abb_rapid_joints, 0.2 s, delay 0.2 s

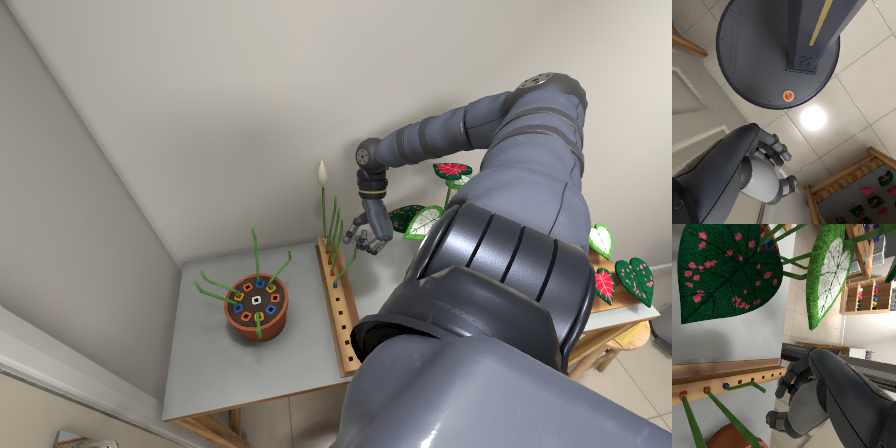R joints 1 89 -37 91 -65 74 -23, 305 -475 1026, 32 50 -80, -93 3 -35, 10, tips 15 13 124, 20 42 115, 5 35 96, -9 33 67, -20 34 63. L joints -6 10 -96 13 35 -14 18, -96 308 594, -61 52 -59, -40 44 80, 21, tips 15 -29 124, 21 -64 125, 4 -65 125, -12 -65 122, -28 -67 109. Torso joints 927. Base. Head -56 49. Camera 94 -65 1635, 37 -55 -75, -83 -56 0
T_ROB_R: MoveAbsJ [1.0,89.0,-37.0,91.4,-65.3,74.5,-22.9], vmax, fine, tool0;
T_ROB_R: g_MoveTo 10.0;
T_ROB_R: Set_thumb [15.3,13.0,124.5];
T_ROB_R: Set_index [20.1,41.6,115.4];
T_ROB_R: Set_middle [5.5,34.5,95.8];
T_ROB_R: Set_ring [-9.1,32.9,66.8];
T_ROB_R: Set_little [-19.6,33.8,62.7];
T_ROB_L: MoveAbsJ [-6.4,9.9,-96.2,13.3,35.2,-13.8,18.3], vmax, fine, tool0;
T_ROB_L: g_MoveTo 20.8;
T_ROB_L: Set_thumb [14.9,-28.6,124.4];
T_ROB_L: Set_index [20.9,-64.4,125.4];
T_ROB_L: Set_middle [4.1,-64.5,125.0];
T_ROB_L: Set_ring [-12.4,-65.1,121.7];
T_ROB_L: Set_little [-27.7,-67.3,109.3];
Set_torso [926.6];
Set_base [0.0,0.0,0.0];
Set_head [-56.0,48.6];

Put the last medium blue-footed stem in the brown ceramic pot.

T_ROB_R: MoveAbsJ [0.2,85.0,-38.1,88.0,-68.1,71.6,-25.7], vmax, fine, tool0;
T_ROB_R: g_MoveTo 11.0;
T_ROB_R: Set_thumb [14.9,12.8,124.4];
T_ROB_R: Set_index [20.1,41.7,115.4];
T_ROB_R: Set_middle [5.5,34.6,95.8];
T_ROB_R: Set_ring [-9.7,32.6,67.0];
T_ROB_R: Set_little [-18.6,34.0,62.7];
T_ROB_L: MoveAbsJ [-6.3,9.9,-96.2,13.3,35.2,-13.8,18.2], vmax, fine, tool0;
T_ROB_L: g_MoveTo 20.9;
T_ROB_L: Set_thumb [14.8,-28.7,124.9];
T_ROB_L: Set_index [20.9,-64.5,125.4];
T_ROB_L: Set_middle [4.1,-64.8,125.7];
T_ROB_L: Set_little [-27.6,-67.4,109.2];
